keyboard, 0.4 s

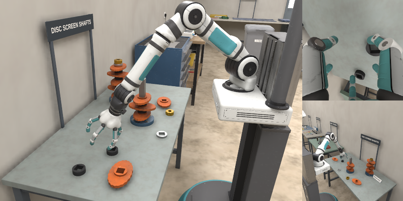R -211 621 971, -44 90 8, 12 14 -98, 118, tips 0 -67 147, 64 -21 147, 39 54 147, -39 54 147, -64 -21 147. Base. Camera 703, 1 41 91, 100 -2 0

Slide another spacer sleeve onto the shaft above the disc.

> d1 f28 w2
